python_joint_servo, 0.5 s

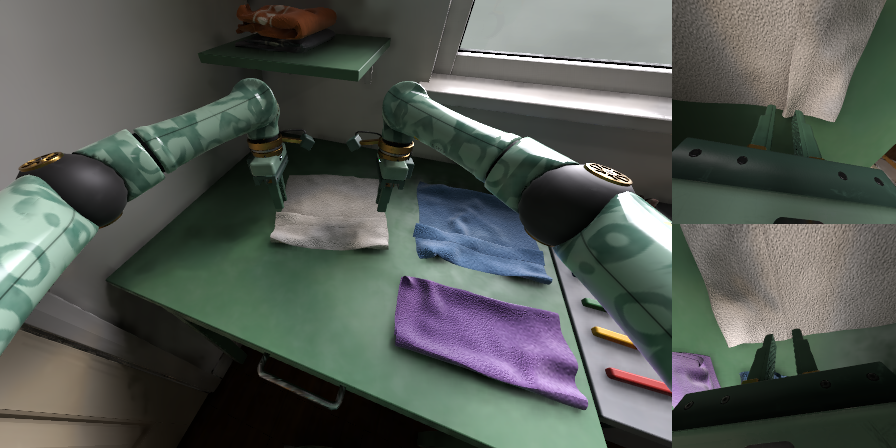R joints 101 5 -81 44 127 -118 -13, 651 -66 811, -14 6 -99, 99 4 -14, 22. L joints 99 24 -79 61 129 -119 -10, 640 177 812, -14 -8 -99, -99 -3 14, 22. Torso joints 169. Base. Head 5 48. Camera 226 6 1198, 67 6 -74, 9 -100 0
right.servo_j([1.759, 0.080, -1.409, 0.772, 2.213, -2.053, -0.231])
right.gripper.move(0.022)
left.servo_j([1.729, 0.418, -1.385, 1.073, 2.251, -2.082, -0.180])
left.gripper.move(0.022)
torso.move(0.169)
base.move(0.000, 0.000, 0.000)
head.move(0.086, 0.836)

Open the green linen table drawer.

right.servo_j([1.811, 0.249, -1.430, 1.198, 2.088, -1.951, -0.029])
left.servo_j([1.773, 0.552, -1.378, 1.415, 2.108, -1.990, -0.030])
